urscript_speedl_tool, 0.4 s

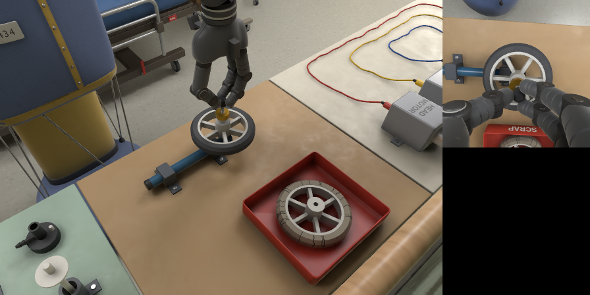R -11 463 546, 0 100 0, 79 0 61, 5, tips 0 -15 176, 15 14 178, -15 12 178. Camera 1384, -2 75 66, 100 2 0

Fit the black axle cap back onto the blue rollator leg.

speedl(in_tool([-0.001, 0.003, 0.000, 0.00, 0.00, 0.00]), a=5)
rq_move(255)
set_thumb([0.000, -0.001, 0.003])
set_index([0.000, -0.003, -0.004])
set_middle([0.000, 0.000, 0.000])
